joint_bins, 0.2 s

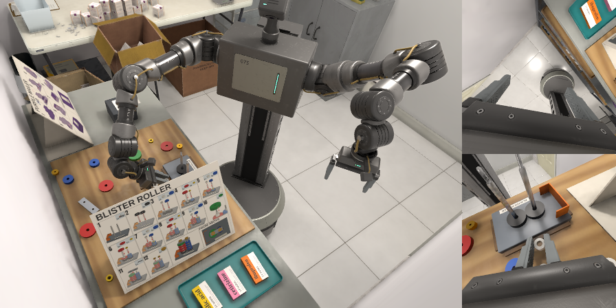R joints 95 23 -140 64 -29 70 -159, 542 -210 44, -49 56 -67, 76 65 0, 21. L joints -29 140 32 103 -69 38 137, 479 415 315, 0 0 -100, 0 -100 0, 110. Torso joints 736. Base. Camera 1188 245 1090, -63 -19 -75, -37 93 8

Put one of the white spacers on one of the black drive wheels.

143 134 136 151 122 120 137 0 128 128 128 128 128 128 128 255 128 128 128 128
